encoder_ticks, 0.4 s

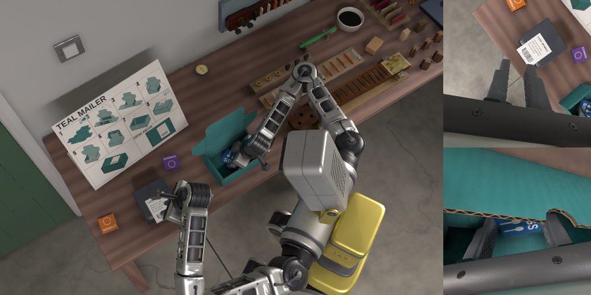R joints 87 43 -99 130 -123 82 -92, 394 -121 20, 40 2 -91, -6 100 0, 54. L joints 120 53 -80 111 -87 105 70, 431 233 304, 46 10 -88, 21 -98 0, 20. Torso joints 331. Base. Camera 80 569 1638, 21 -39 -90, -88 -48 1
3039,2536,920,3532,650,2976,1005,54,3414,2645,1137,3314,1058,3247,2840,20,331,0,0,2048

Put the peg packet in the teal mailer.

3039,2536,919,3533,648,2975,1006,69,3414,2645,1137,3314,1058,3247,2840,20,331,0,0,2048
